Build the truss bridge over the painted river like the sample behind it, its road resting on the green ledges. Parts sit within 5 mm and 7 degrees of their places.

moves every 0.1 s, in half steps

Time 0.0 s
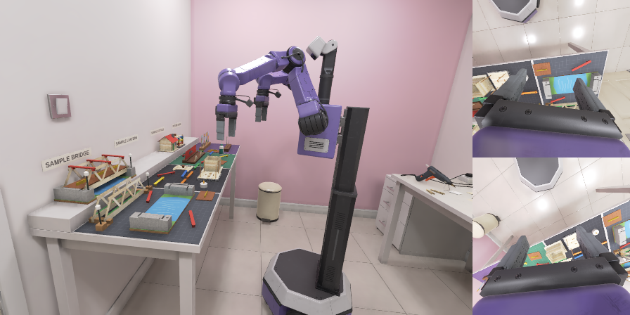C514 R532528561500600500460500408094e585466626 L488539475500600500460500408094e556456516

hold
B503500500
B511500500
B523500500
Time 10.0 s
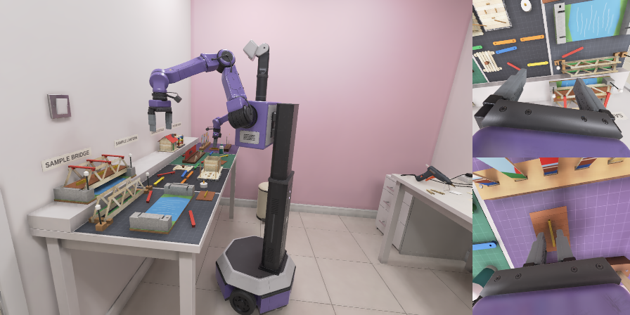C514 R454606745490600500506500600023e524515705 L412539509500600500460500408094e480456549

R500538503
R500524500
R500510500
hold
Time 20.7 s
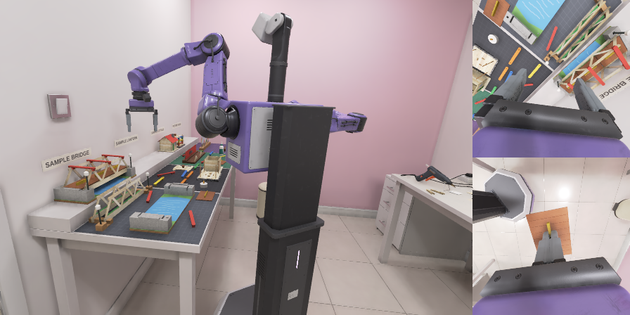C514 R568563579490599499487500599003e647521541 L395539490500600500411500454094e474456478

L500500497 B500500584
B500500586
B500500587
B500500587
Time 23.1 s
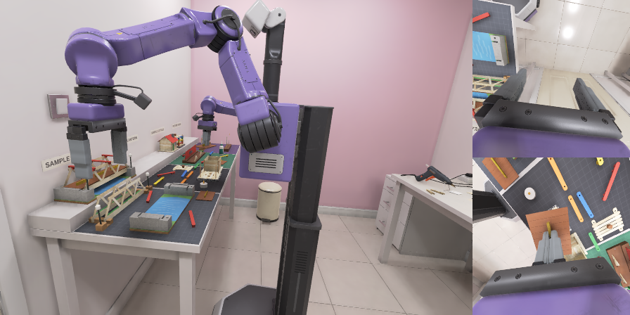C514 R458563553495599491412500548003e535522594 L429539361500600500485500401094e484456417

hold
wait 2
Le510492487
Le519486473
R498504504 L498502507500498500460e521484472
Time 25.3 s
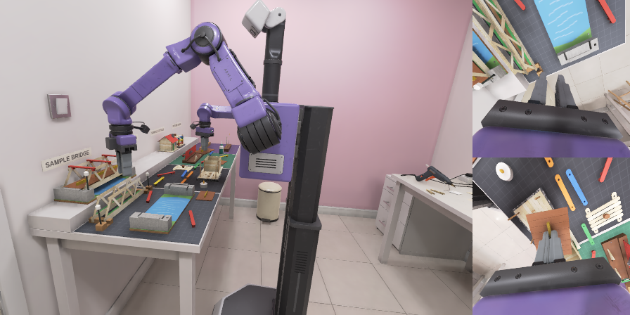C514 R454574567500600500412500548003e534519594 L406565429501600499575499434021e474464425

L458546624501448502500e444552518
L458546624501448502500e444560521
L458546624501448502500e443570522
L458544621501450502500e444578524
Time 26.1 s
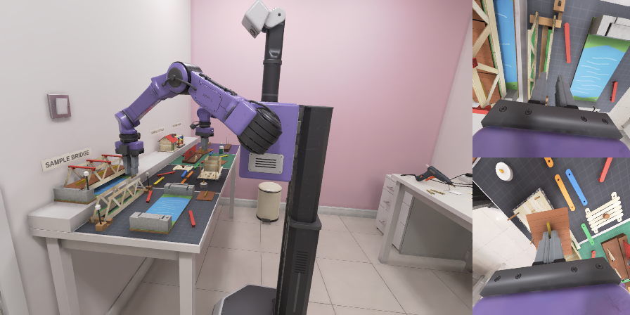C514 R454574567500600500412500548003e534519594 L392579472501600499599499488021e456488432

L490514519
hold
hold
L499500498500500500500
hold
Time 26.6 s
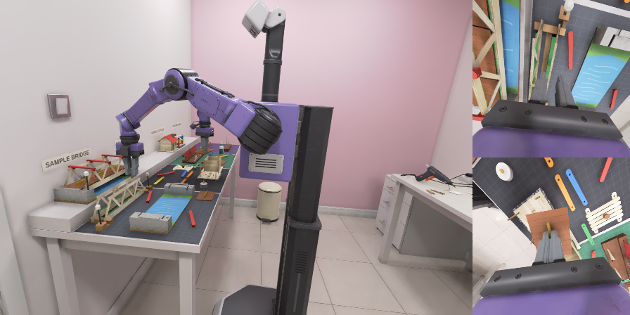C514 R454574567500600500412500548003e534519594 L390581474500600500600500491021e454491432

hold
hold
hold
L503522500e493512498
L504544502500502500500e486524496
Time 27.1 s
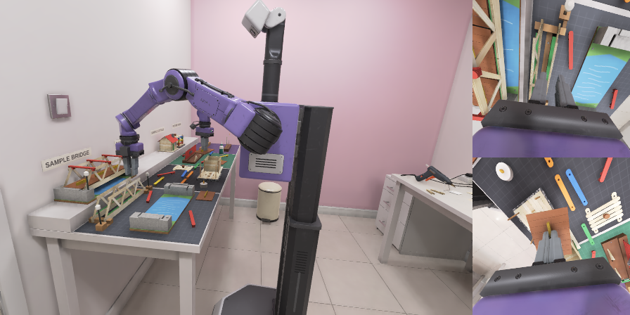C514 R454574567500600500412500548003e534519594 L390582474500600500600500491021e454491432

L504560502e483532496
L501560502e481536495
L500552500e484532493
L500542500e485530494
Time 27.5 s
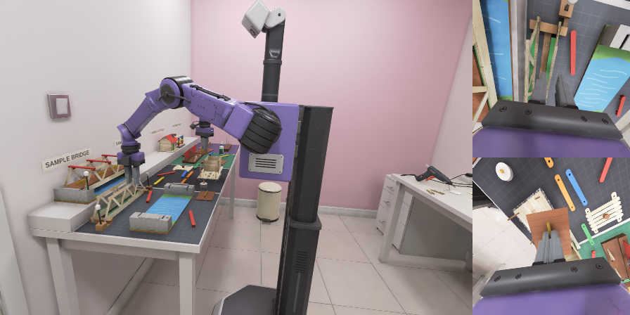C514 R454574567500600500412500548003e534519594 L391592474500600500599500490021e451497431

L500526500
hold
hold
L500500500500500500479
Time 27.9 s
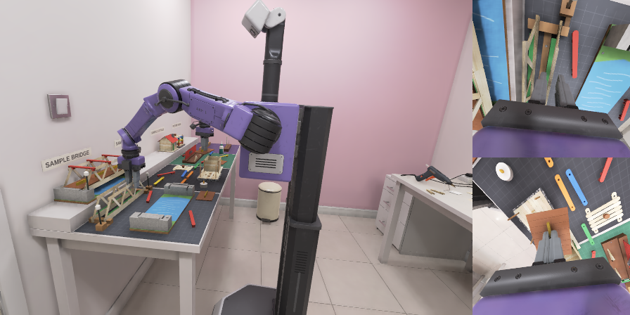C514 R454574567500600500412500548003e534519594 L391596474500600500599500490021e449500430

hold
hold
hold
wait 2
L500478500
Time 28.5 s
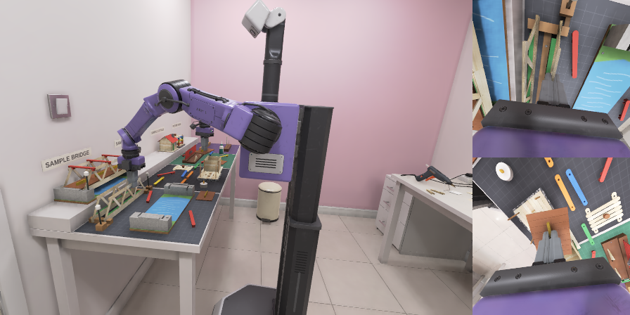C514 R454574567500600500412500548003e534519594 L391596475500600500599500490003e449500430

L502454499498502501500
L504424499498508501500
L513410497500518500500
L530410493500540500500
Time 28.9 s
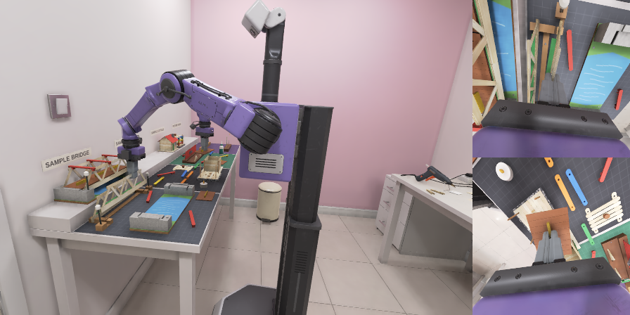C514 R454574567500600500412500548003e534519594 L392583474499600500599501483003e452493429

L548422489500564500500
L561440483499580498500e523428452
L569454479499586498500e521438444
L570466475500586497500
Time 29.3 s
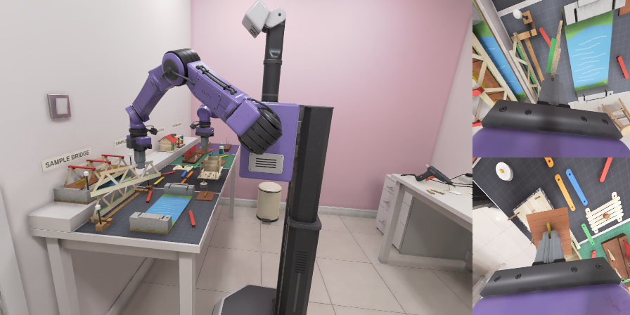C514 R454574567500600500412500548003e534519594 L402573471499600500581501441003e456479422

L569474471500586497500
L564480467499586498500
L561486464499588498500
L556492461499588498500e503480432
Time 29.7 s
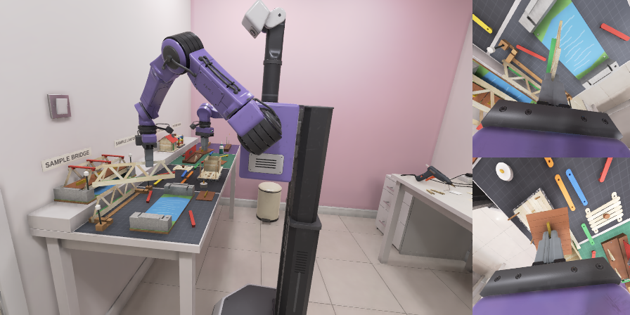C514 R454574567500600500412500548003e534520594 L413569466499600500541500409003e459472411

L550498460499588498500e498490429
L543500458499586498500
L539502459500586500500
L532502460500586500500
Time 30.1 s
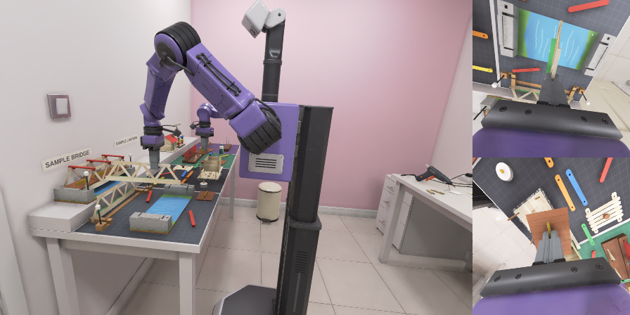C514 R454574567500600500412500548003e534519594 L420569460500600500496500400003e459471399

L526504460500586500500e490516432
L520506462499586498500e487524435
L513510463499586498500e485530439
L509514467499586498500e486532446
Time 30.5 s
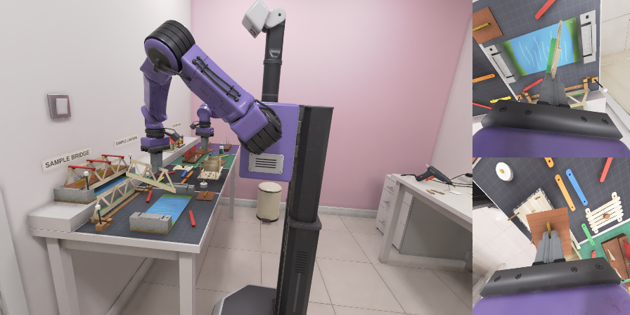C514 R454574567500600500412500548003e534519594 L424570452500600500441500419003e457474388

L503514469500584500500e486534449
L499516474500584500500e485538455
L494518477500586500500e483540462
L486522483500586500500e481544469
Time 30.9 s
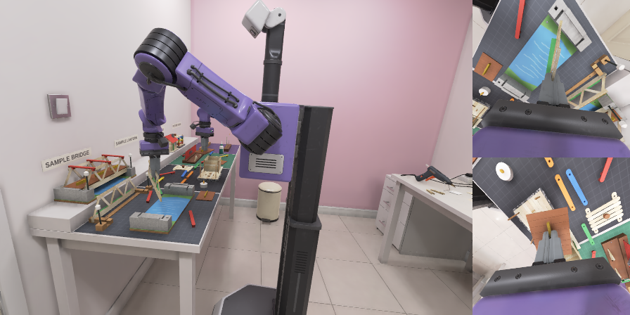C514 R454573567500600500412500548003e534520594 L424573448500600500409500459003e455480380

L481524487500584500500e479546475
L478526492500578500500
L478528495500570500500
L485532497500548500500
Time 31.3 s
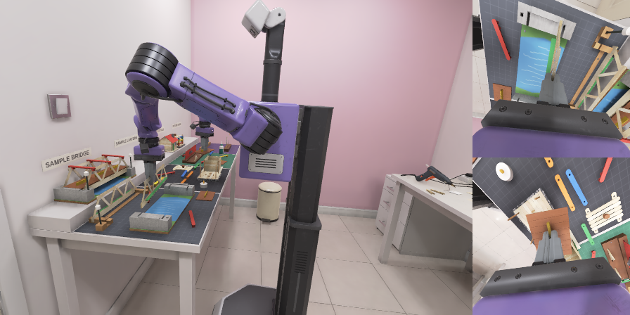C514 R454574567500600500412500548003e534519594 L420578446501600500400501504003e451488376

L492534499
L498526501
hold
hold
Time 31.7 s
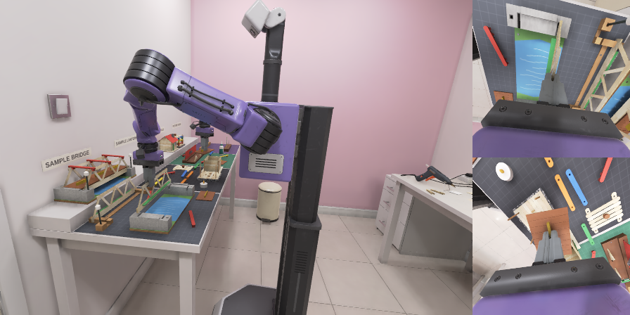C514 R454574567500600500412500548003e534519594 L419582446500600500400500510003e450491377

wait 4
L500502500
L501506502
L503510500
L503512500
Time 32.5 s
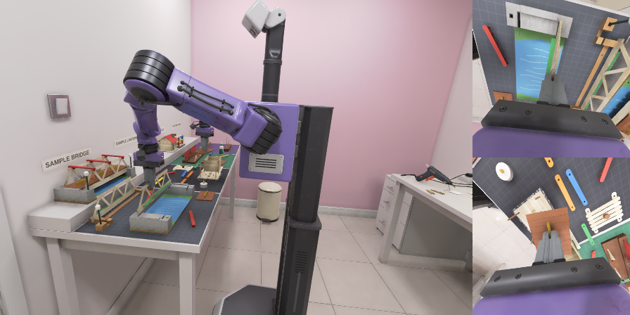C514 R454574567500600500412500548003e534519594 L420583447500600500400500510003e449491377

L503514500
L501514502499502498500
L500514500
L500514500
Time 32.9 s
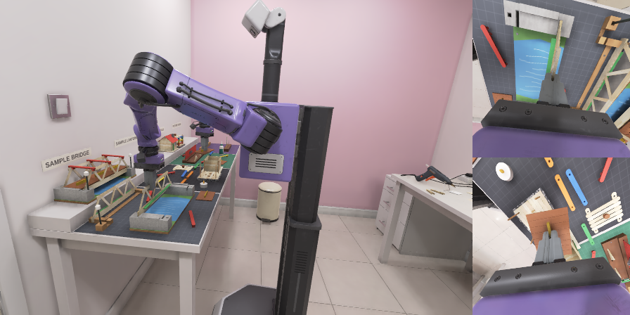C514 R454574567500600500412500548003e534519594 L420586447501600499401501510003e449492378

L500514500500500497500
L500514500499500496500e493516501
L500514500499500496500
L502510499499500496500
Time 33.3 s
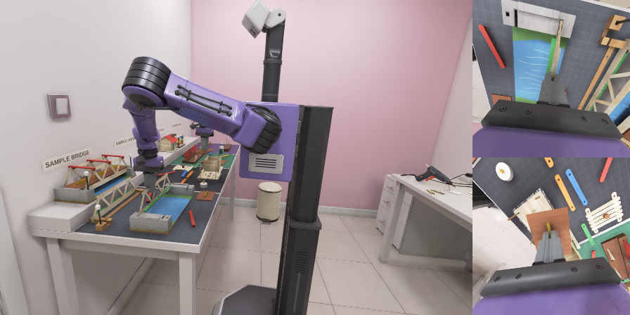C514 R454574567500600500412500548003e534519594 L420588447503600499401503510003e448494379

hold
hold
hold
L503500500500500500518
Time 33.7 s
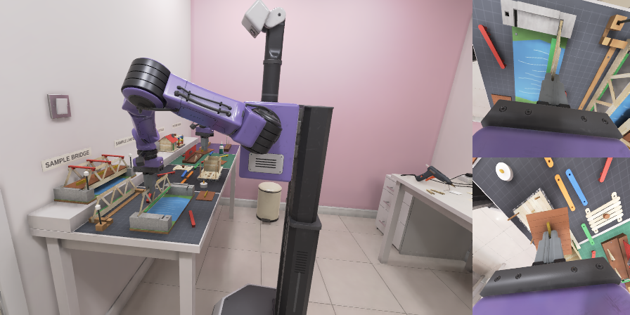C514 R454574567500600500412500548003e534519594 L420588447503600499401503510006e447495379

hold
hold
hold
hold
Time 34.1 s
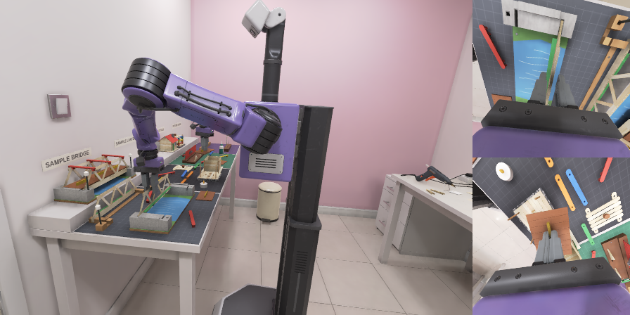C514 R454574567500600500412500548003e534519594 L420589447503600499401503510021e447495379

hold
hold
hold
hold
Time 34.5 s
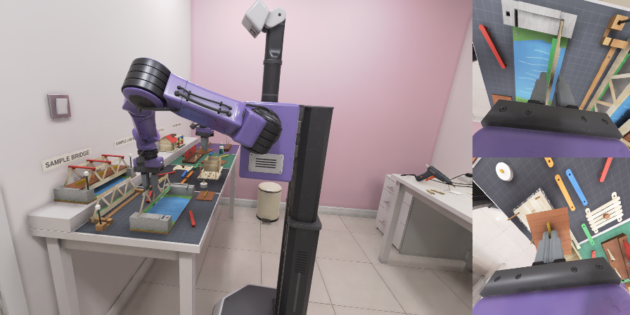C514 R454574567500600500412500548003e534519594 L420588447503600499401503510021e447495379

hold
L499476498
L494454500
L473438502500500503500
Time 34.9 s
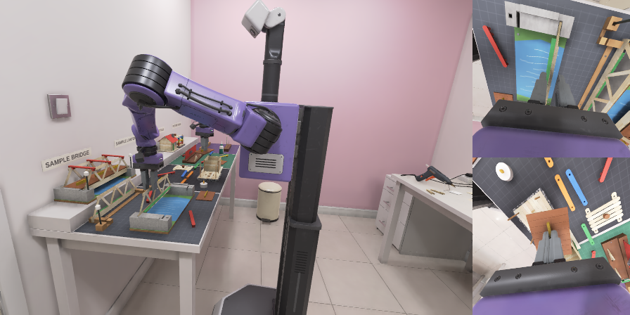C514 R454574567500600500412500548003e534519594 L419584447503600499401503510021e448493378

L447442505501500504500
L413458508501500507500e493504519
L383476510501500510513e482520531
L367492510502500512500e474534543
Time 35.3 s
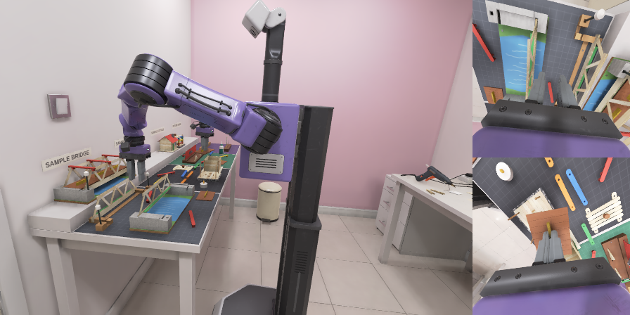C514 R454573567499600500412500548003e534519594 L404577448499600500401499510034e448493381

L363500511502500512500e473540552
L371514511502500512500e474546556
L387524511502500512500e477550556
L420534507
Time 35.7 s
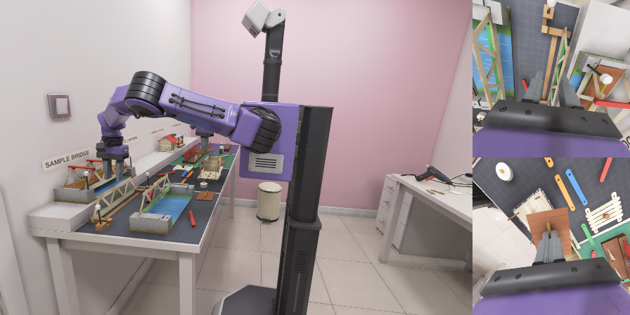C514 R454574567500600500412500548003e534519594 L382579450493600501401493510034e443500390

L453534503
L480524501
hold
hold
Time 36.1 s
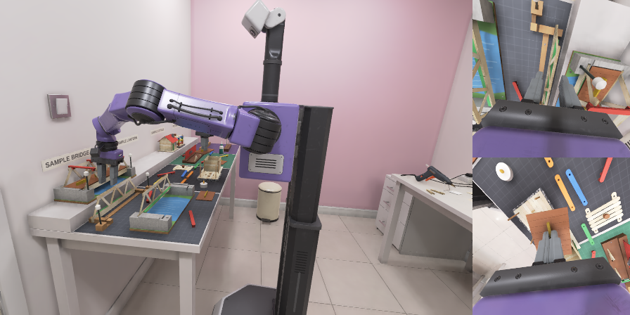C514 R454573567500600500412500548003e534520594 L378583450492600501401492510034e441505394

hold
hold
hold
hold
L501518502501500502500
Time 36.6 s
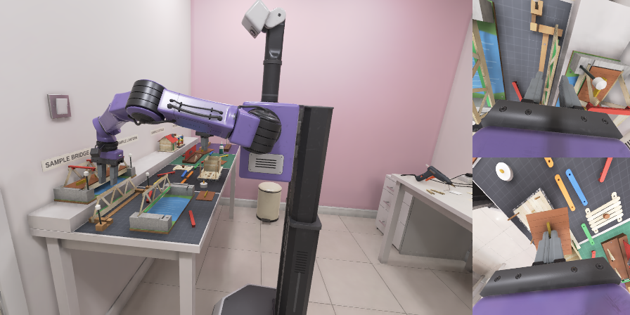C514 R454574567500600500412500548003e534520594 L378583450492600501401492510034e441505394

L500538503
L501554502
L500556503
L501550502
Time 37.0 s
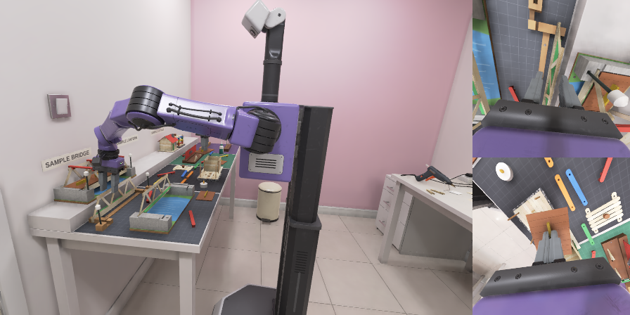C514 R454574567500600500412500548003e534520594 L378592451491600501401491510034e441508395

L500538500
L502524499
L500510500
hold
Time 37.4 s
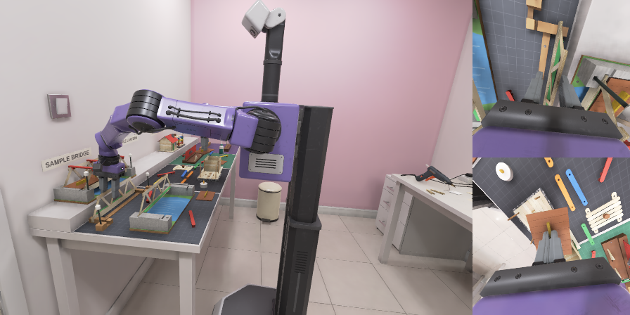C514 R454574567500600500412500548003e534520594 L378596451491600501401491510034e440510396

L500500500500500500466
hold
hold
hold
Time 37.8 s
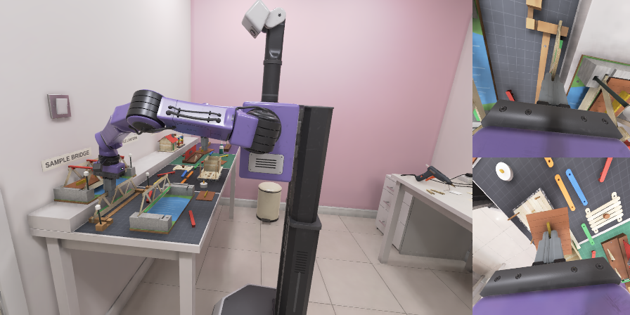C514 R454574567500600500412500548003e534520594 L379596451491600501401491510003e440510396

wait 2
L500480500
L500460500e502482493
L500428500e507466486
L504406499e510456481
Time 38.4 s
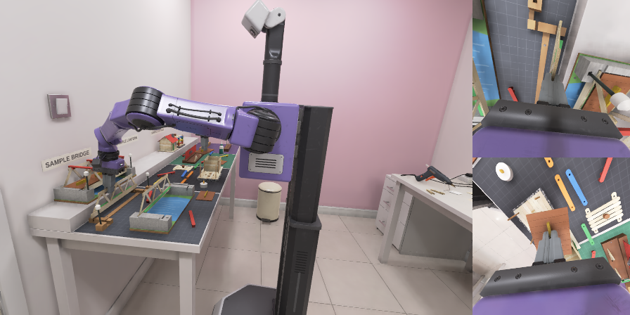C514 R454574567500600500412500548003e534519594 L378592451491600501401491510003e441508395

L517388499499500498500e515444480
L531386497e519438473
L553394495499500496500
L572410492
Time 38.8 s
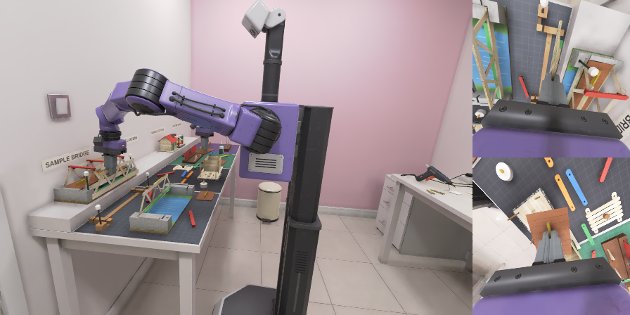C514 R454574567500600500412500548003e534519594 L383571450491600501401491510003e444497390

L596434490500500494500
L610458488499500493500e536450444
L622478486e536460444
L627492487499500493500e536466446
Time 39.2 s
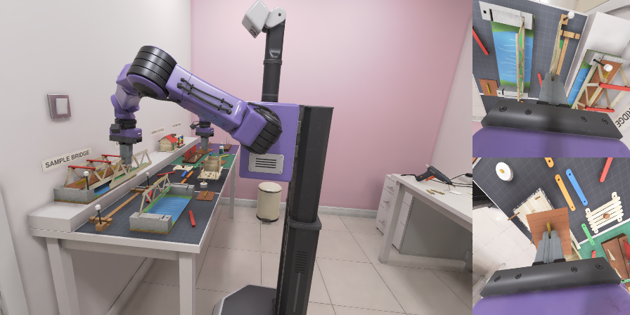C514 R454574567500600500412500548003e534519594 L400562449494600501401494510003e450488381

L632498486499500493500e536470449
L632502486e535474455
L632510486498500494500e532478460
L625520487498500494500e527484467
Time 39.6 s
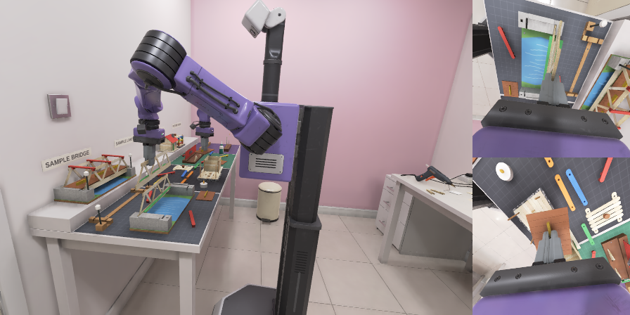C514 R454574567500600500412500548003e534519594 L423562446496600501401496510003e456482372

L610542488499500493500
L589564491
L557582494500500494500
L531588497
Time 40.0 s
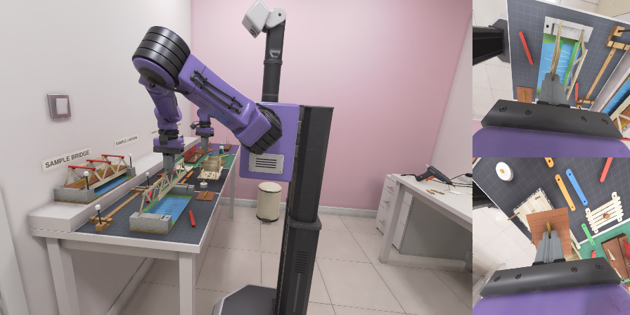C514 R454573567500600500412500548003e534519594 L439571445499600500400499510003e458483370

L513574500e475530513
L504552499e481526508
L502528499
hold
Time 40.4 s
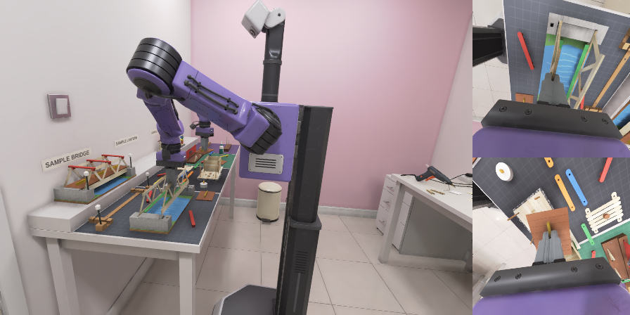C514 R454574567500600500412500548003e534519594 L440582444500600500400500510003e454487372

hold
hold
hold
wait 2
L500502500
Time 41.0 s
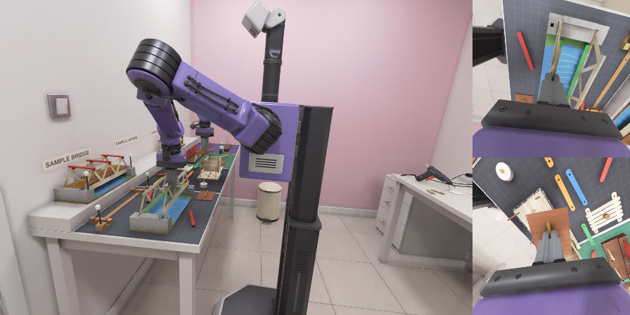C514 R454574567500600500412500548003e534519594 L441582444500600500400500510003e454487372

L500506500
L500512500
L500514500498500501500
L503514500
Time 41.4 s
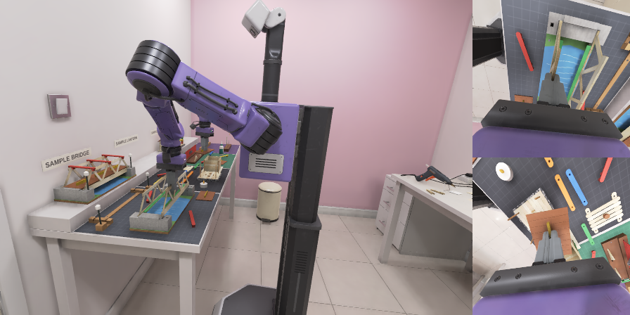C514 R454574567500600500412500548003e534519594 L441584444500600500400500510003e453488372

L503512500500500503500
L500512500
L500514500500500503500
L500514500500500503500
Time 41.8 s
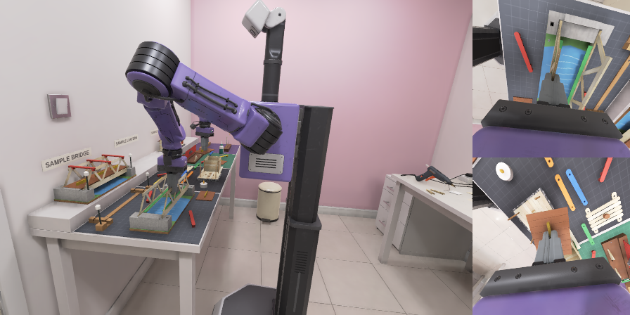C514 R454573567500600500412500548003e534519594 L441586445498600500401498510003e452488373

L500514500501500504500
L500512500
L500508500
L500504500
